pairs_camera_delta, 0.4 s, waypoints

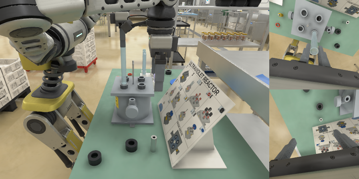R 62 -35 490, -1 89 46, 3 -45 89, 110. L -48 -188 712, 0 89 46, 6 46 -89, 22. Base. Camera 523, 1 -89 -45

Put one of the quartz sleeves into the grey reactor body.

R: position x=+0 y=+0 z=+0 | L: position x=+0 y=+102 z=+52 rotation rx=-0.3 ry=+0.0 rz=+0.0 grip=-22 | base forward=+0 left=+0 turn_left=+0.0
